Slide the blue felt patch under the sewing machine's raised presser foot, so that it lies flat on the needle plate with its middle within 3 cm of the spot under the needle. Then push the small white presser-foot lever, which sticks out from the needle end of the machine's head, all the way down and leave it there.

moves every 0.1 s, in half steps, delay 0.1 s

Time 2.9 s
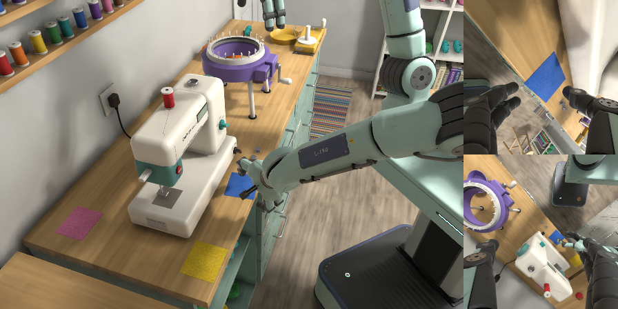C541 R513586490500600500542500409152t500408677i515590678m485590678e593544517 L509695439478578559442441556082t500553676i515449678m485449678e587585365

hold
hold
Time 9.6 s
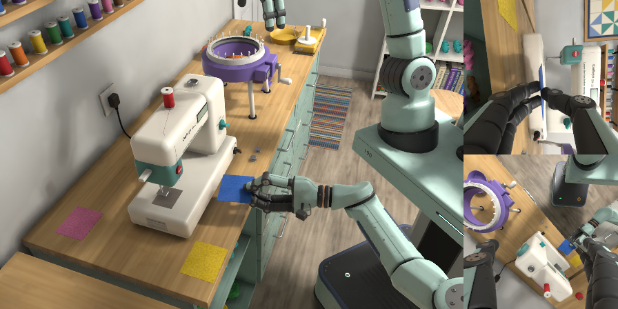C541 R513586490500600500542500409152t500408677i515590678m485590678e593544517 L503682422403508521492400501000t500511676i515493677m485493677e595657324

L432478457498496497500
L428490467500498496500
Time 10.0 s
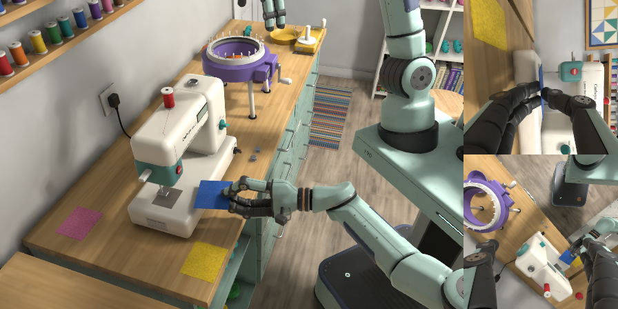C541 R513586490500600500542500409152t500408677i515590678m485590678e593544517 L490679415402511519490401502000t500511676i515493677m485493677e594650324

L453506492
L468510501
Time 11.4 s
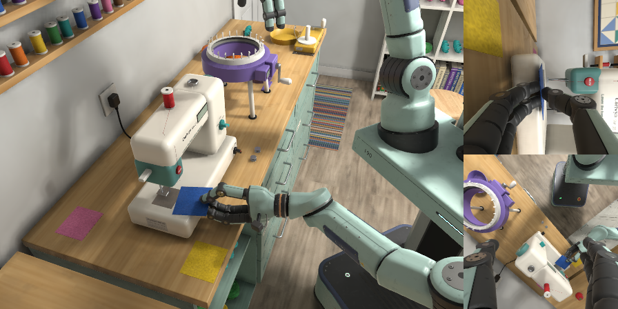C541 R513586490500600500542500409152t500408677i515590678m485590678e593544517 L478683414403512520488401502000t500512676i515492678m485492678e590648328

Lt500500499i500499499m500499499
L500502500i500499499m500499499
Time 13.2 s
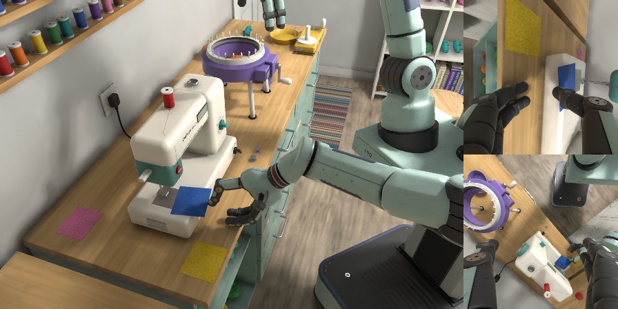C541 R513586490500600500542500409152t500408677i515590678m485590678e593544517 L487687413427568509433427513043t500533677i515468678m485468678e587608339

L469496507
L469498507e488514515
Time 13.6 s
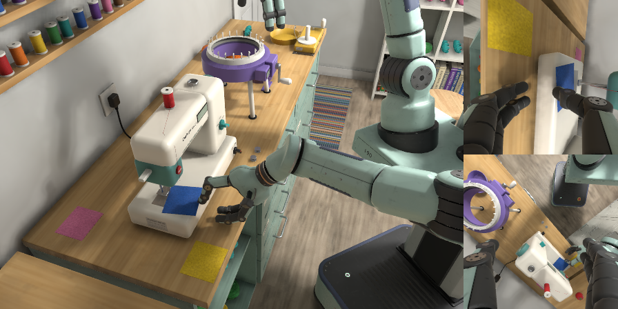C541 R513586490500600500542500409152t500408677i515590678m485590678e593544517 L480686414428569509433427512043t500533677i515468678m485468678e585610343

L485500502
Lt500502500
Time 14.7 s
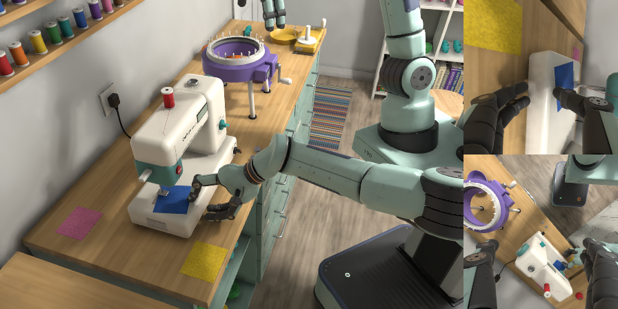C541 R513586490500600500542500409152t500408677i515590678m485590678e593544517 L474686416428568509433427512044t500534676i515468678m485468678e582612347

hold
hold
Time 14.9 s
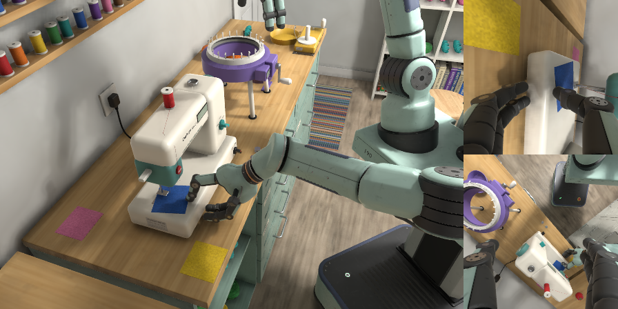C541 R513586490500600500542500409152t500408677i515590678m485590678e593544517 L473686416427568509433427512044t500534677i515468678m485468678e581612348

L500484493t500499500
L499464484
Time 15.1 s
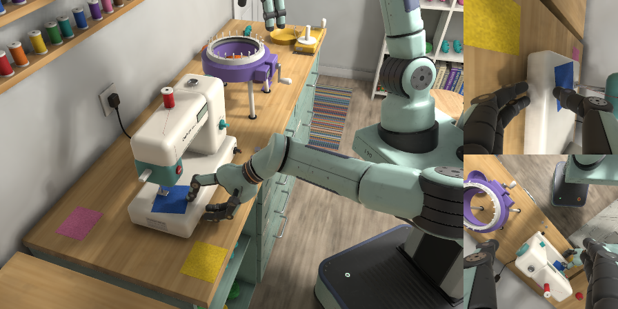C541 R513586490500600500542500409152t500408677i515590678m485590678e593544517 L473686416427568509433427512044t500534677i515468678m485468678e581612348

L500448462499500498500e521466480
L499440444496500498500e527466472
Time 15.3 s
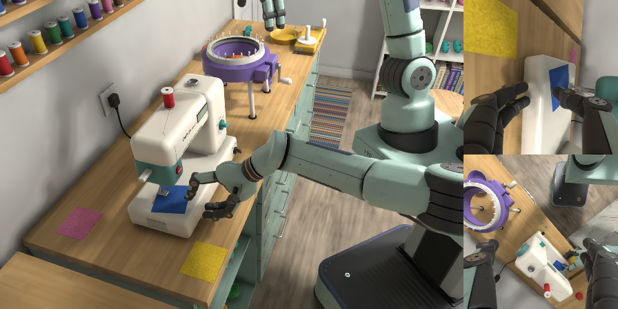C541 R513586490500600500542500409152t500408677i515590678m485590678e593544517 L473680412428568509433427512044t500534677i515468678m485468678e584608346

L488430439497502499500e527468472
L476422446498504501500e524470478
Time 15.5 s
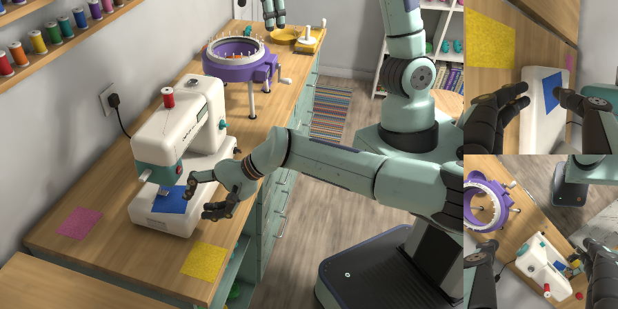C541 R513586490500600500542500409152t500408677i515590678m485590678e593544517 L473675407428569508432428513044t500534677i515468678m485468678e585606344

L464412461499508503500e515476491
L455410473500510504500e506488499
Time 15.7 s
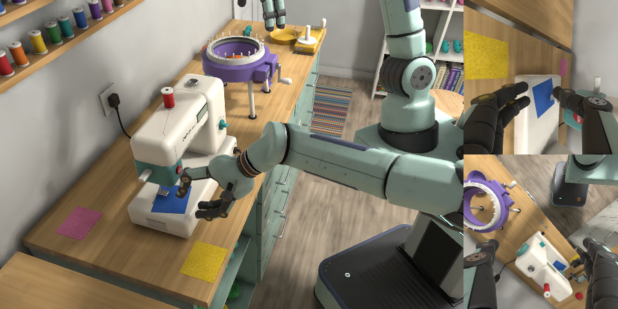C541 R513586490500600500542500409152t500408677i515590678m485590678e593544517 L468664401428568510433427516043t500534677i515468678m485468678e589602341

L449412482501510509500e497498507
L445424491501510509500
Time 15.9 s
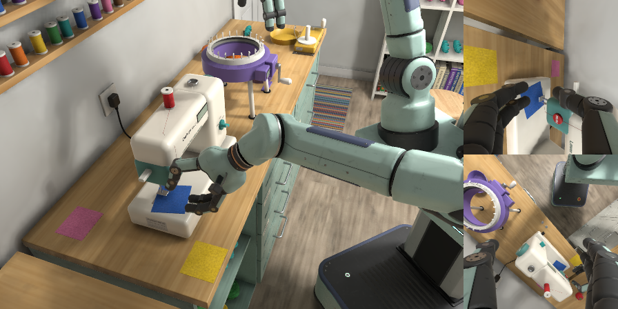C541 R513586490500600500542500409152t500408677i515590678m485590678e593544517 L464656400427567513435426517043t500534677i515468678m485468678e589601341

L441456508500510507500
L442488524501508506500
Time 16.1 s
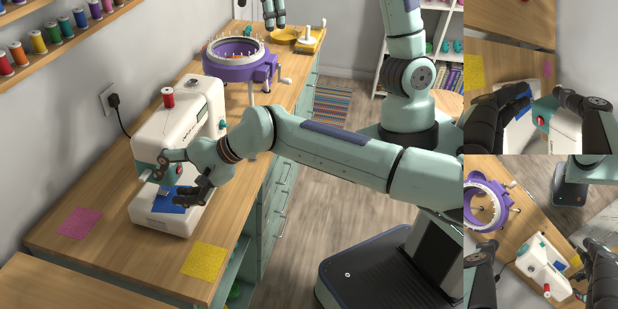C541 R513586490500600500542500409152t500408677i515590678m485590678e593544517 L458648399426565516438424520043t500534677i515468678m485468678e588602343

L451508530501506506500
L464512525
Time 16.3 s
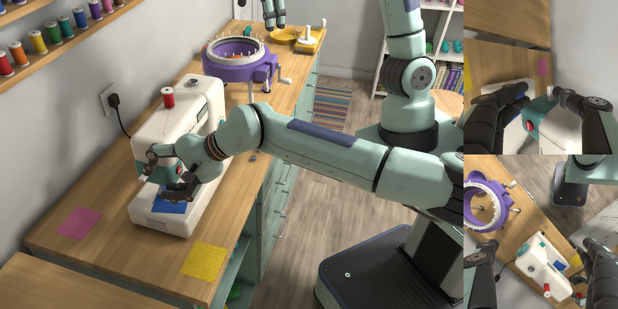C541 R513586490500600500542500409152t500408677i515590678m485590678e593544517 L451649403425563519440423521043t500534677i515468678m485468678e582607349

L481508514
L494502506499500503500
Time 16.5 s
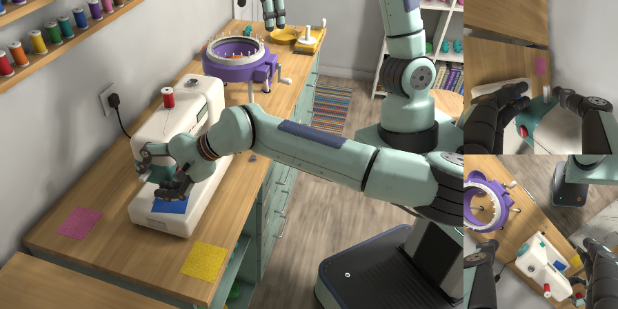C541 R513586490500600500542500409152t500408677i515590678m485590678e593544517 L449650405425563519441422522043t500534677i515468678m485468678e581608352

hold
hold
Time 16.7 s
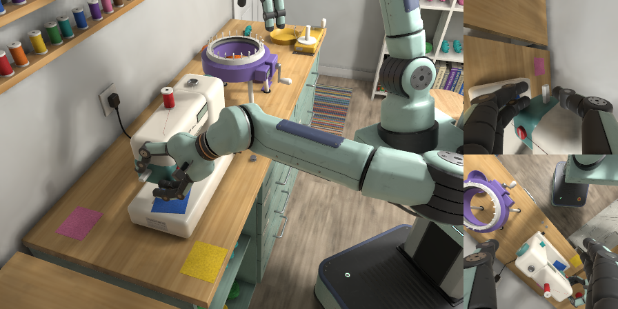C541 R513586490500600500542500409152t500408677i515590678m485590678e593544517 L449650405424562519441422522043t500534677i515468678m485468678e581608352

L500512500
L499524498
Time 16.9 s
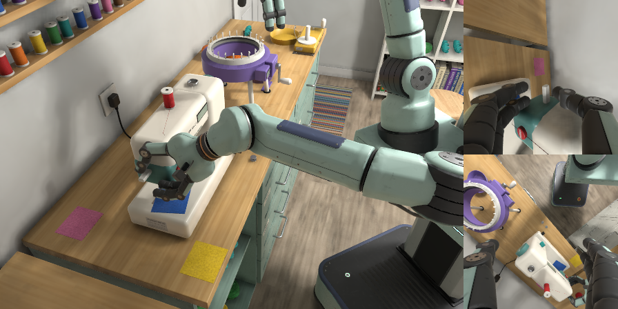C541 R513586490500600500542500409152t500408677i515590678m485590678e593544517 L449650405424562519441422522043t500534677i515468678m485468678e581609352

L498526497
L500522496
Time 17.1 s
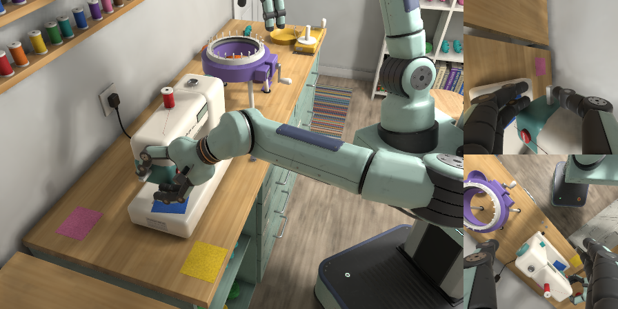C541 R513586490500600500542500409152t500408677i515590678m485590678e593544517 L448653405424562519441422522044t500534677i515468678m485468678e580610351

L501522497
L499524498
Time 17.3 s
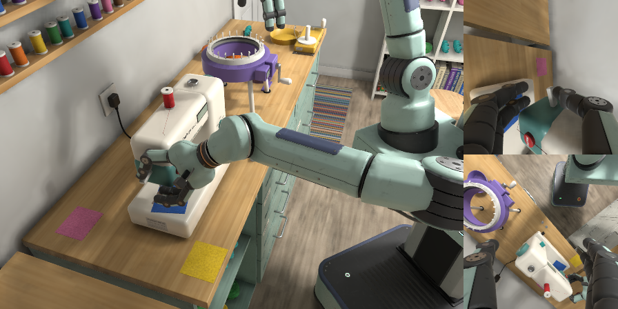C541 R513586490500600500542500409152t500408677i515590678m485590678e593544517 L448655404424562519442422522044t500534677i515468678m485468678e580610351

L500524500
L502524503
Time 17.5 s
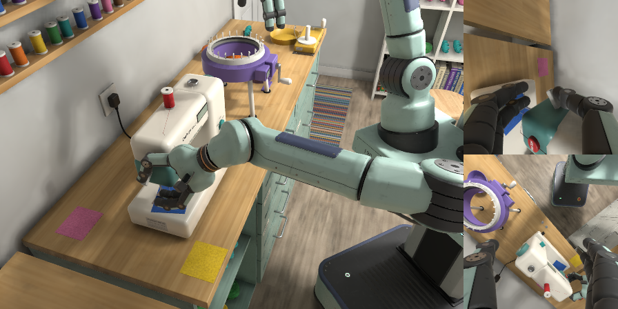C541 R513586490500600500542500409152t500408677i515590678m485590678e593544517 L448657404424562519442422522044t500534677i515468678m485468678e580611351

L502520508t500500499e498514497
L502516508
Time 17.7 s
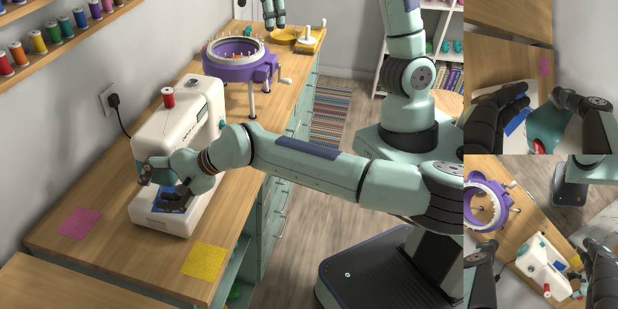C541 R513586490500600500542500409152t500408677i515590678m485590678e593544517 L448660405424562519442422522044t500534677i515468678m485468678e580612350

L501510506
Lt500498500
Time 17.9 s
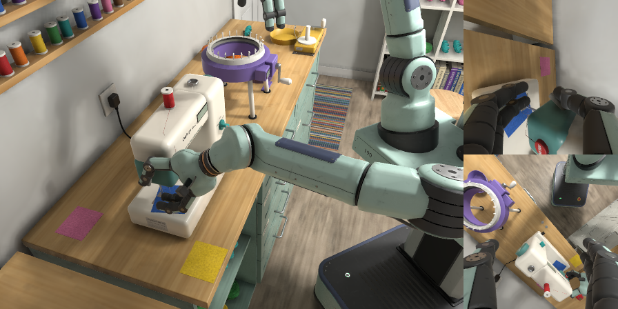C541 R513586490500600500542500409152t500408677i515590678m485590678e593544517 L449661405424562518442422521046t500536676i515468678m485468678e580613350

L500504504t500497500
R500500500 Lt500496500
L501502502t500499500i500497500m500496500
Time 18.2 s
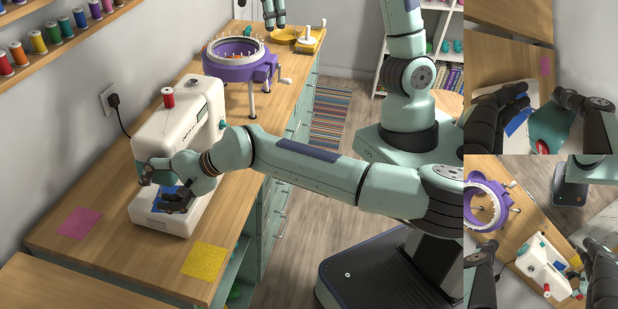C541 R513586490500600500542500409152t500408677i515590678m485590678e593544517 L449661405424562519442421521046t500536677i515468678m485468678e580613350

L499494491t500503500i500494500m500493500
L501480478t500508500i500490500m500490500
L519462470t500512500i500489500m500489500
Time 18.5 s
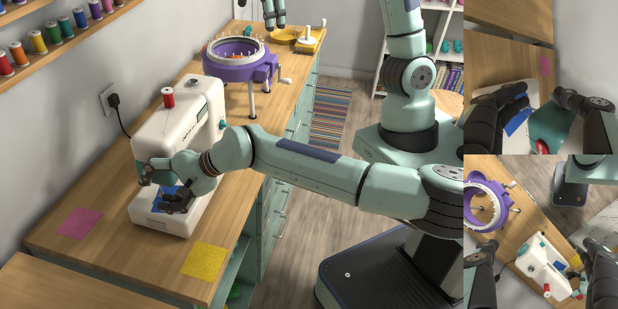C541 R513586490500600500542500409152t500408677i515590678m485590678e593544517 L449661404424562519442422521049t500537677i515465678m485465678e580613349

L543450467t500512500i500489500m500489500
R502498499 L562446471
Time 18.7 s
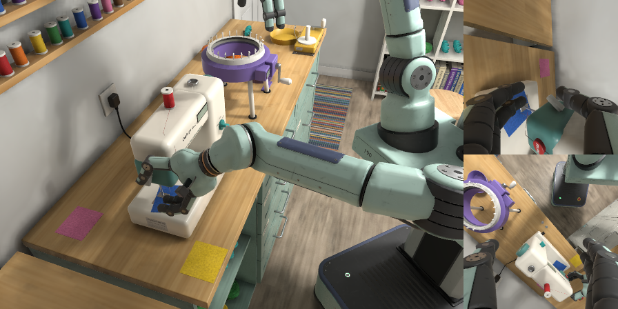C541 R513586490500600500542500409152t500408677i515590678m485590678e593544517 L450657401424562519442422522062t500543677i515459678m485459678e582611347

L570446473
L572446477t500501500
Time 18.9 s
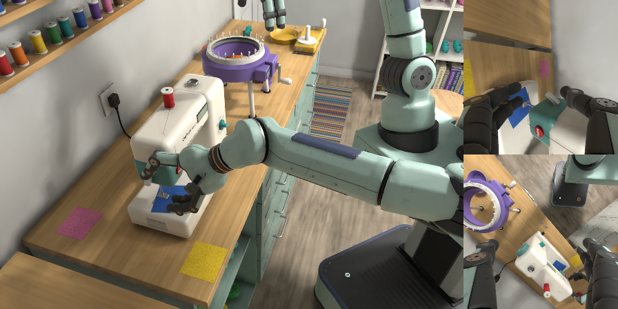C541 R513586490500600500542500409152t500408677i515590678m485590678e593544517 L456651398424562519442422522074t500549677i515453678m485453678e587605342

L568450477e555456457
L557460482
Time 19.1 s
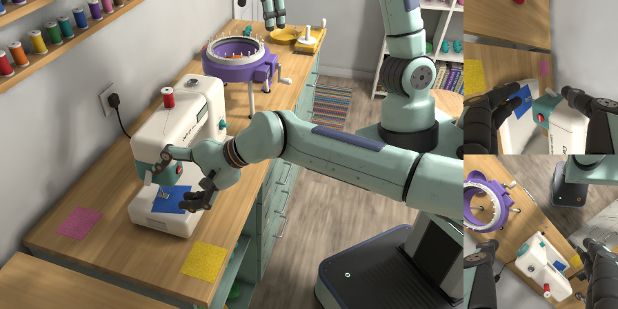C541 R513586490500600500542500409152t500408677i515590678m485590678e593544517 L466644395423562518442421522076t500550677i515452678m485452678e596596334

L541472487
L520482495
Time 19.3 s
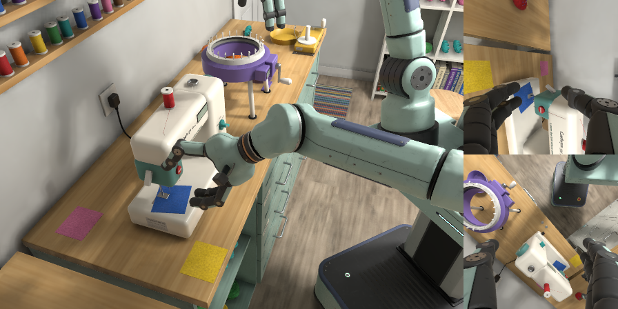C541 R514586490500600500542500409152t500408677i515590678m485590678e593545517 L471641393424562518442422522077t500550677i515452678m485452678e599595332

hold
L500500500
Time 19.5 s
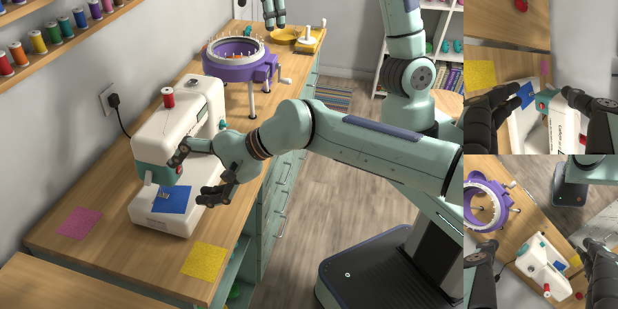C541 R514586490500600500542500409152t500408677i515590678m485590678e593545517 L473639393424562518442422522077t500550677i515452678m485452678e601593331

hold
R500500500
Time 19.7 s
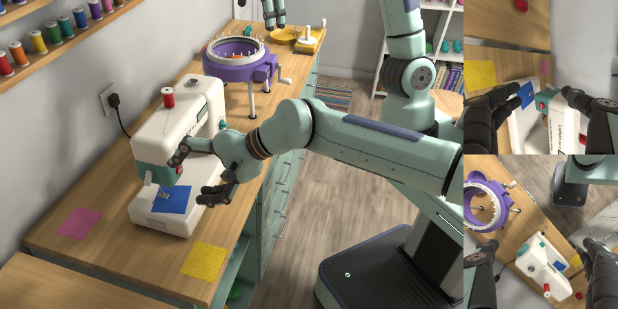C541 R513586490500600500542500409152t500408677i515590678m485590678e593545517 L473639393424562519441422522077t500550677i515452678m485452678e601593331

hold
hold
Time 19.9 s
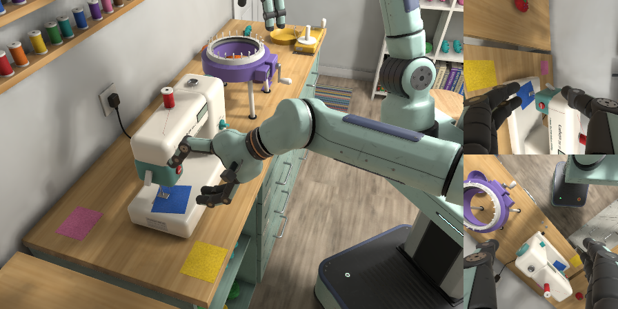C541 R513586490500600500542500409152t500408677i515590678m485590678e593545517 L473639393424562519441422522077t500550677i515452678m485452678e601593331

hold
hold
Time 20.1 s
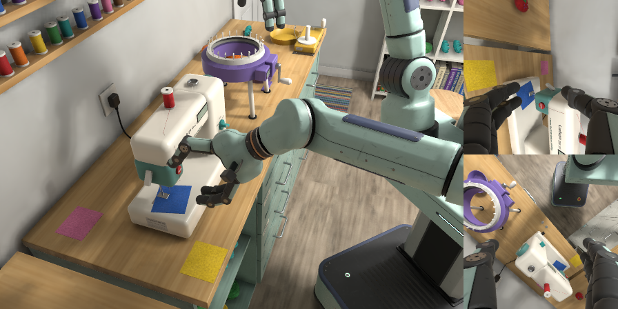C541 R513586490500600500542500409152t500408677i515590678m485590678e593545517 L473639393424562519441422522077t500550677i515452678m485452678e601593331

hold
hold
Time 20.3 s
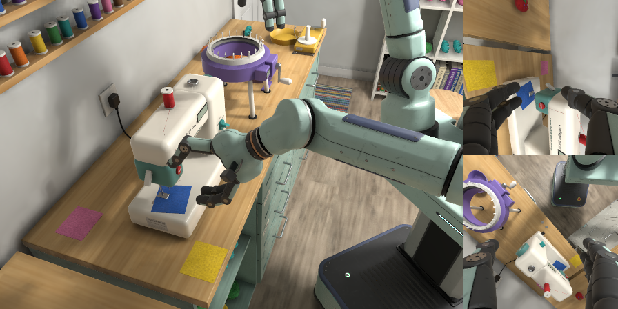C541 R513586490500600500542500409152t500408677i515590678m485590678e593545517 L473639393424562519441422522077t500550677i515452678m485452678e601593331

done
